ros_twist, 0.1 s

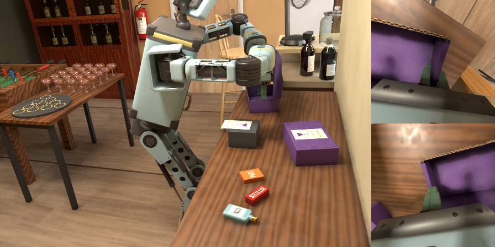R 446 -92 79, 0 -8 -100, 0 100 -8, 0. L 443 114 27, 0 11 -99, -1 99 11, 13. Base. Camera 288 -1592 675, -14 89 -43, 99 11 -10

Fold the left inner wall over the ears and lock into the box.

right_twist: {linear: {x: 0.000, y: 0.000, z: 0.000}, angular: {x: 0.00, y: 0.00, z: 0.00}}
right_gripper: {position: 0.000}
left_twist: {linear: {x: -0.001, y: -0.006, z: -0.012}, angular: {x: 0.40, y: -0.02, z: 0.01}}
left_gripper: {position: 0.000}
cmd_vel: {linear: {x: 0.000, y: 0.000}, angular: {z: 0.00}}
